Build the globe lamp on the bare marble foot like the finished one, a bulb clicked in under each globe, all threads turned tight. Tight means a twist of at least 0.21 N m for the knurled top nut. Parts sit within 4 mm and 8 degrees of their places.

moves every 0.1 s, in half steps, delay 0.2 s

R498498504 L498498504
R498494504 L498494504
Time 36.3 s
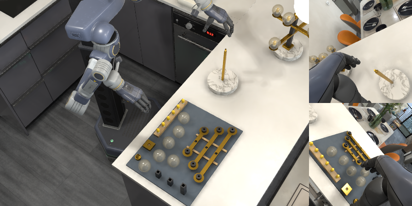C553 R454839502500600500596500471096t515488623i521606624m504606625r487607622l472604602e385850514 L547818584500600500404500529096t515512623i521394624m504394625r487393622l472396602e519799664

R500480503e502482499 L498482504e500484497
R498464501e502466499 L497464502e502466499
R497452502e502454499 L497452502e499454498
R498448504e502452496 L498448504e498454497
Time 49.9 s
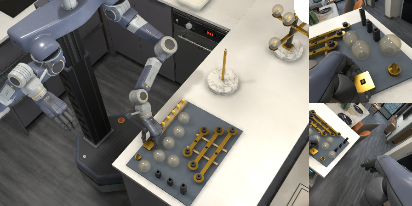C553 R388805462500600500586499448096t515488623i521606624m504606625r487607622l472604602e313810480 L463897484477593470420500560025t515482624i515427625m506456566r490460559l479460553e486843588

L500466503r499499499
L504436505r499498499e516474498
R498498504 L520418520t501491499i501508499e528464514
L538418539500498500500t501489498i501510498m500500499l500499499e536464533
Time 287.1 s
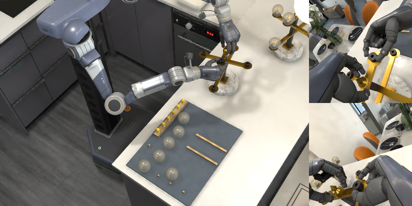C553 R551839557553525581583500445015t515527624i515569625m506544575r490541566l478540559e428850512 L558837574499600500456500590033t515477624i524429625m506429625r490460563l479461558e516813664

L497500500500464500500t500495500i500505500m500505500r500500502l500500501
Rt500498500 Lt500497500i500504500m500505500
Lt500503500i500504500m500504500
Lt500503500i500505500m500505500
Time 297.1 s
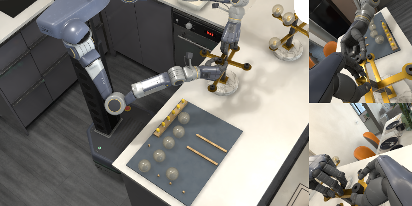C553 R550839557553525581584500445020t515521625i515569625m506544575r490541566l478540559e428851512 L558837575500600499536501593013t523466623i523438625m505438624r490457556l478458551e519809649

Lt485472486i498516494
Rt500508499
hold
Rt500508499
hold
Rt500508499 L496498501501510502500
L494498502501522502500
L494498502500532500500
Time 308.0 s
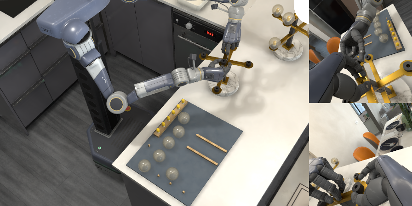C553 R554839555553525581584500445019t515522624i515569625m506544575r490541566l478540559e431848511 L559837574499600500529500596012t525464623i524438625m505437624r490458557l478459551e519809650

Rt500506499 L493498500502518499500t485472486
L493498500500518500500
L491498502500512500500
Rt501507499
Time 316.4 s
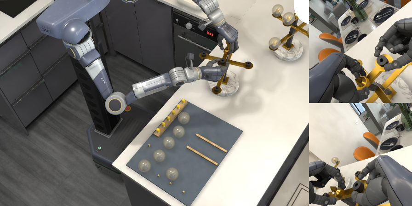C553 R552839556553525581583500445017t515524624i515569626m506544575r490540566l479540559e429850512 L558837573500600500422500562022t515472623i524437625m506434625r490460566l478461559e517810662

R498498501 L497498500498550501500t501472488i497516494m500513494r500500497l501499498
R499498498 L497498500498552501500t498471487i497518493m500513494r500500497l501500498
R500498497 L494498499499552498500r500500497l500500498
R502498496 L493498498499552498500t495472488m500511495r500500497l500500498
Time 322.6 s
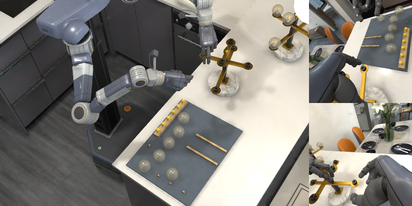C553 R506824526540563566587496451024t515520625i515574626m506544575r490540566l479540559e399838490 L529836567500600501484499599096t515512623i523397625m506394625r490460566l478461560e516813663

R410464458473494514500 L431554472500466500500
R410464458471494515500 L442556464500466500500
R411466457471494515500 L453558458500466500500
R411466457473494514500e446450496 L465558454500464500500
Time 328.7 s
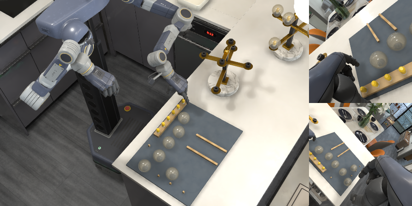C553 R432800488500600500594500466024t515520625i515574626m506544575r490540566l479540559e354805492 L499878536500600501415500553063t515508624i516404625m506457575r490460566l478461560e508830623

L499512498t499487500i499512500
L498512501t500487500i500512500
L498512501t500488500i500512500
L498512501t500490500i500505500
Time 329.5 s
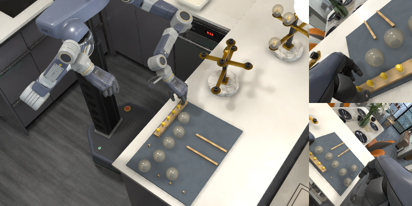C553 R432800488500600500594500466024t515520625i515574626m506544575r490540566l479540559e354805492 L499884535500600501415500553020t515478624i515430626m507457574r490460566l478461560e507833623

L498512501t500494499i500503499m500500499l501500500
L496512501t500498501i499496501m500500501r500500501
L497514500t500497500i500502500e499502498
L498512501t500499500i500497500e500500497
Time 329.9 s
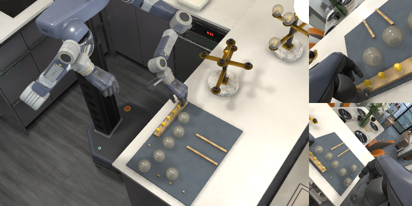C553 R432800488500600500594500466024t515520625i515574626m506544575r490540566l479540559e354804492 L499887534500600501415500553015t515476624i515435625m506457573r490459566l479461559e506834622

L501508502i500498500
L500506503
L500506503t500501500
L500506503
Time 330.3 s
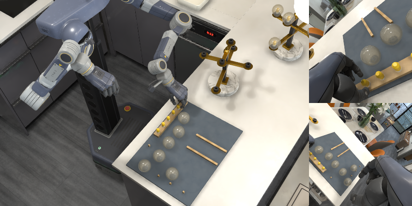C553 R432800488500600500594500466024t515520625i515574626m506544575r490540566l479540559e354805491 L499890534500600501415500553015t515474624i515432625m506457574r490460566l479461560e506835622

L500504503
L498504504
L500506503
L500506503
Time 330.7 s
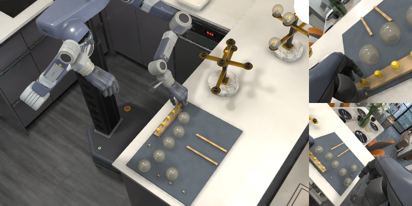C553 R432800488500600500594500466024t515520625i515574626m506544575r490540566l479540559e354805491 L499891534500600500415500553015t515475624i515432625m506457574r490460566l479461560e505836622

hold
hold
Lt500496500i500503500
Li500504500
Lt500496500i500504500
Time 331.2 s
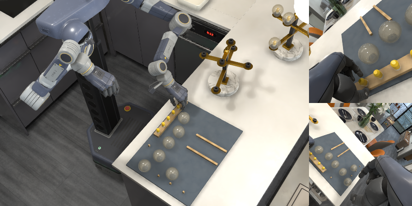C553 R432800488500600500594500466024t515520625i515574626m506544575r490540566l479540559e354805491 L499892534500600500415500553016t515475624i515432625m506457574r490460566l479461560e505836622

Lt500496500i500504500
Li500504500
Lt500497500i500505500
Lt500496500i501505500
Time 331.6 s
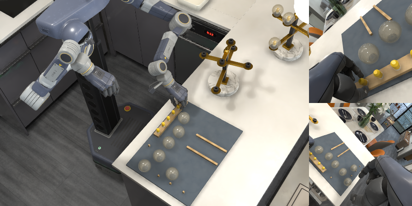C553 R432800488500600500594500466024t515520625i515574626m506544575r490540566l479540559e354805491 L499892534500600500415500553008t515470624i515436625m506457574r490460566l479461559e505836622

Lt500499500
Lt500496498i500505498m500500499r500500499
Lt501490497i501510496m500500497r500500497l500500498
Lt501486495i502513495
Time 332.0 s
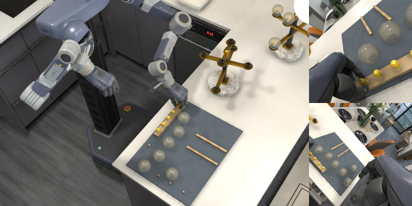C553 R432800488500600500594500466024t515520625i515574626m506544575r490540566l479540559e354805491 L499892534500600500415500553005t515468625i516440626m506457574r490460566l479461559e505836622

Li502512496m500500497r500500497l501500497
Lt502486496m500500497r500500497
Lm500500497r500500497l501499497
Lm500500497r500500497
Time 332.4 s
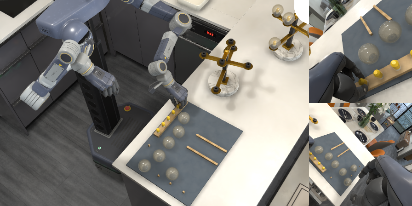C553 R432800488500600500594500466024t515520625i515574626m506544575r490540566l479540559e354805491 L499892534500600500415500553003t515467624i516441625m506457571r490460563l479461557e505836622

hold
Lt502488496i502513495m500500497r500499497l500500498
L498494501
L498468501m500500497r500499498l500500498
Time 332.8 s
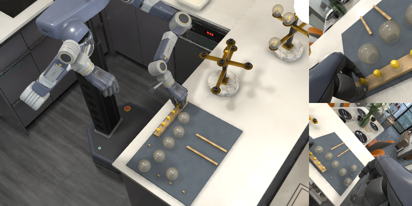C553 R432800488500600500594500466024t515520625i515574626m506544575r490540566l479540559e354805491 L499892534500600500415500553003t515466624i516441625m507456567r490460560l479460554e505836622

L501436504e513472497
L512414509e520462503
L527408512t502487496i502512496m500499498r499499499l500499499e523456507
L546410517e525458519
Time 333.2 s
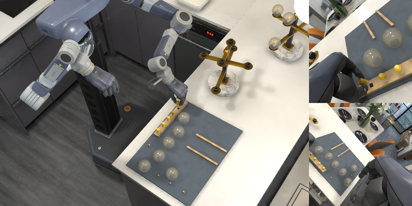C553 R432800488500600500594500466024t515520625i515574626m506544575r490540566l479540559e354805491 L499883534500600500415500553003t515467624i516442625m507456564r490459557l479460552e506833622

L560416522e524462527
L568418526r500499499l500499500e523460530
L570418525e522456529
L570418525e519456528
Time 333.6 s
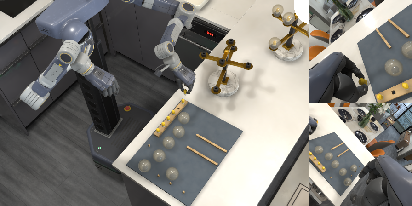C553 R432800488500600500594500466024t515520625i515574626m506544575r490540566l479540559e354804492 L510864538500600500415500553004t515467624i516441625m507455563r490458556l478459551e512824626

L568420526
L568420526
L568420526
L571420526e509456518
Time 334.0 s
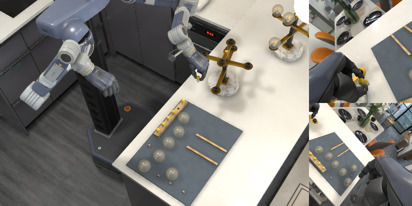C553 R432800488500600500594500466024t515520625i515574626m506544575r490540566l479540559e354805492 L526846542500600500415500553004t515467624i516441625m507455563r490457556l478458551e516815632

L571422526499498498500e507454512
L575428528e505460509
L582440531e503468510
L588468533e503480513
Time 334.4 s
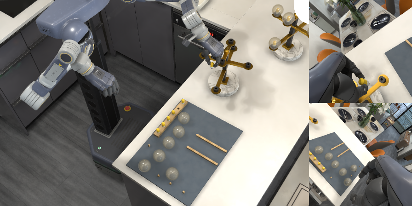C553 R432800488500600500594500466024t515520625i515574626m506544575r490540566l479540559e354805492 L541829547500600500415500553003t515467624i516441625m507455563r490457556l478458551e518806636

L594496534
L598520536
L595534535
L591538533
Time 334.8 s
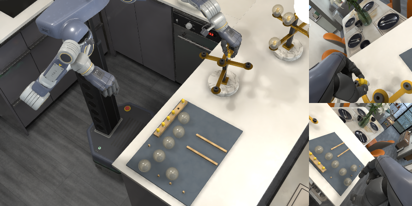C553 R432800488500600500594500465024t515520625i515574626m506544575r490540566l479540559e354805492 L562824553500600500415500553003t515467624i516441625m507455563r490457556l478458551e518801638

L584536531
L571530526
L551522521
L526510510
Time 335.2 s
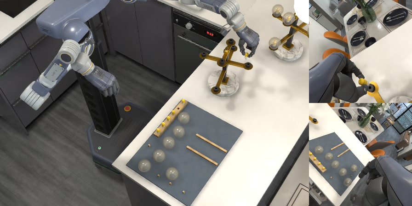C553 R432800488500600500594500466024t515520625i515574626m506544575r490540566l479540559e354805492 L581832560500600500415500553003t515467624i516441625m507455563r490457556l478458551e518804638

L505502504
hold
hold
L490518507t503487496
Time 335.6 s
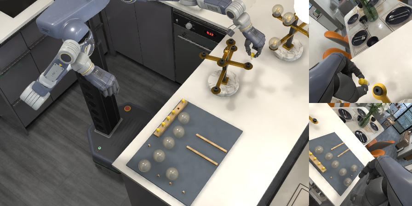C553 R432800488500600500594500466024t515520625i515574626m506544575r490540566l479540559e354805492 L587835561500600500415500553003t515467624i516441625m507455563r490457556l478458551e518804636

L483538511497500500500e503528523
L485544509e501526524
L490534507
L494522505
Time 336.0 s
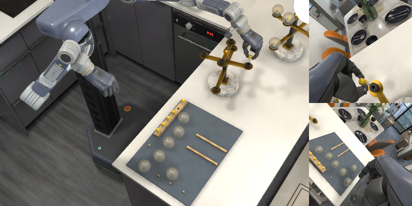C553 R432800488500600500594500466024t515520625i515574626m506544575r490540566l479540559e354805492 L585840562501600499415501553004t516467624i516441625m507455563r490457556l478458551e518808639

L497514502
L498508501
L498508501
hold
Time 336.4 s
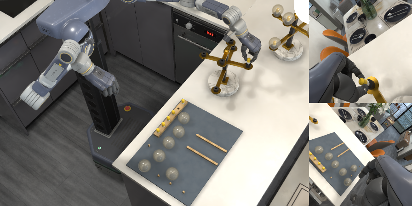C553 R432800488500600500594500466024t515520625i515574626m506544575r490540566l479540559e354805492 L584845563501600499415501553004t516467624i516441625m507455563r490457556l478458551e518811641

hold
hold
L497502502500502500500
L497506502502502499500t502490497i502509497
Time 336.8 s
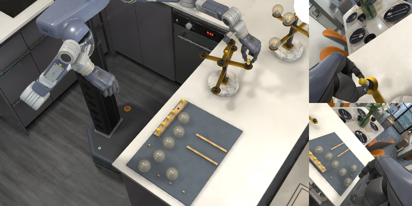C553 R432800488500600500594500466024t515520625i515574626m506544575r490540566l479540559e354805492 L584846563501600499415501553004t516467624i516441625m507455563r490457556l478458551e518812641

L497506502t501497499i501503499
Lt500501500i500499500
Lt500502500i499498500
Lt500503500i499497500
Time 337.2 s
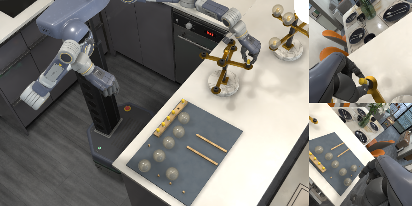C553 R432800488500600500594500466024t515520625i515574626m506544575r490540566l479540559e354805492 L584847563501600500416501553004t516467624i516440625m507455562r490457556l478458551e518812641

Lt500504500i499497500
Lt500505500i500494500m500501505r500500503l501502502
Li500495500r500501504l501503503
Lm500501508r500502507l500501504
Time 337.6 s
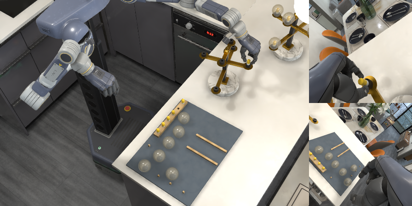C553 R432800488500600500594500466024t515520625i515574626m506544575r490540566l479540559e354805492 L584847563501600500416501553011t515472624i515435625m507456564r490457557l478459552e518812641

Lr500501504l500501504
Lm499499504r500499503
Lt500501501m499500502r500500502
L498496504m500500502r500500502l501500502
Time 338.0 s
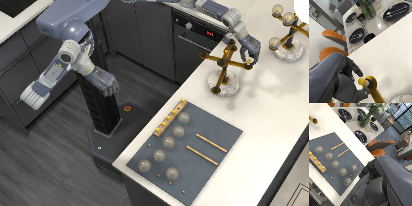C553 R432800488500600500594500466024t515520625i515574626m506544575r490540566l479540559e354805492 L584847563501600500415501553014t515474624i515432625m507457571r490459563l478461556e518812641

L498480504m500500502
L496466505r500501501
L489466509r500501501l500500501
L481476512
L478490514
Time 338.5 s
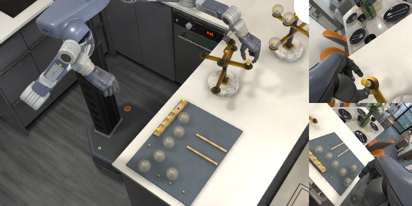C553 R432800488500600500594500466024t515520625i515574626m506544575r490540566l479540559e354805492 L584843563501600500415501553016t515475625i515432625m506457574r490459565l479461558e518811641

L478500517
L487504513
L495502506
hold
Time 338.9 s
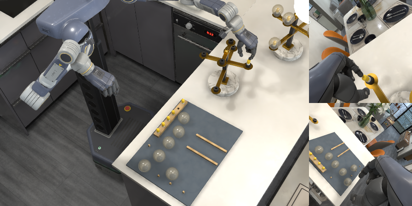C553 R432800488500600500594500466024t515520625i515574626m506544575r490540566l479540559e354805492 L580841565501600500415501553016t515475625i515432625m506457574r490460566l479461559e518811645

hold
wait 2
L498500504
L498506504
L500512503
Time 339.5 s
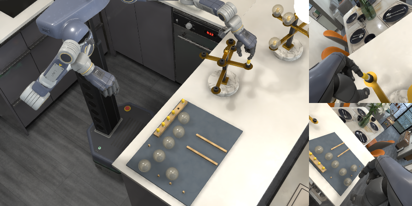C553 R432800488500600500594500466024t515520625i515574626m506544575r490540566l479540559e354805492 L579841566501600500415501553016t515475625i515432625m506457574r490460566l479461559e518812646

L500516503
R500500503 L498522504
L498526504i499499501
L499528506i499498501
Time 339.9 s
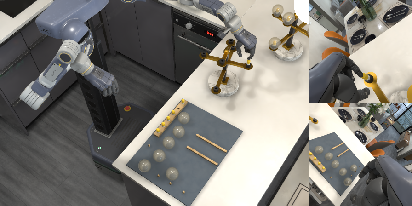C553 R431800489500600500594500465024t515520625i515574626m506544575r490540566l479540559e354805492 L579841565502600499416503554015t515475625i515433625m506457574r490460566l479461559e518812646

L500528507
L500532507
Li500496501
L500532507
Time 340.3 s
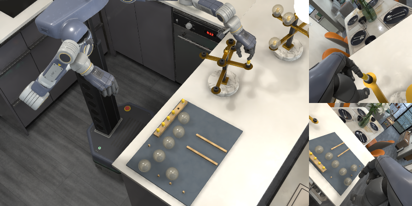C553 R431800489500600500594500466024t515520625i515574626m506544575r490540566l479540559e354805492 L579842565503600498416504554015t515475625i515434625m506457574r490460566l479461559e518813646

hold
Li499495502
L500532507
Li499494502
L500534507
L500538507
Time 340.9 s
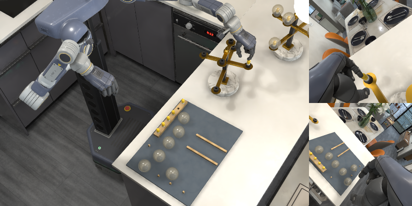C553 R431800489500600500594500466024t515520625i515574626m506544575r490540566l479540559e354805491 L579842565504600497416505554015t515475625i515434625m506456574r490460566l479461559e518813646

L502540509i500494502
L502540509i500493502
L503542508
L503544508i499493501
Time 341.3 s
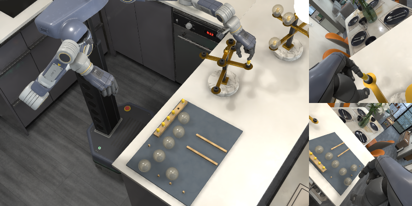C553 R431800489500600500594500466024t515520625i515574626m506544575r490540566l479540559e354805491 L579842565504600497416505554015t515475625i515433625m506456574r490460566l479461559e518814647

hold
hold
L503544508
hold
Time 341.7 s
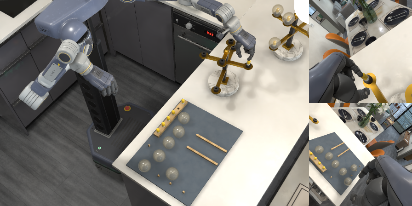C553 R431800489500600500594500466024t515520625i515574626m506544575r490540566l479540559e354805491 L579842565505600497416506554016t515475625i515432625m506456574r490460566l479461559e518814647

L502544509i499493502
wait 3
L503548508
L503550508
Li500492502
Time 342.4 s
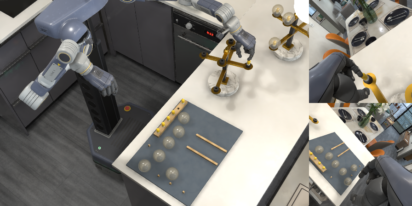C553 R430800489500600500594500466024t515520625i515574626m506544575r490540566l479540559e355805491 L579842565505600496416506554016t515475625i515432625m506456574r490460566l479461559e518814647

L502552506
Li500491502
L502554506
hold
hold
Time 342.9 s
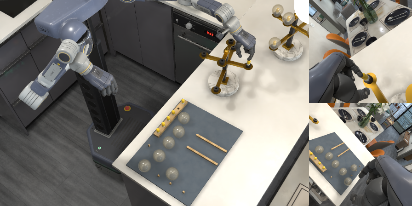C553 R430800489500600500594500466024t515520625i515574626m506544575r490540566l479540559e354805491 L579842565506600496416507554015t515475625i515432625m506456574r490460566l479461559e518814647

hold
L502556506
Li500491503
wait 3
L505524504i500492501
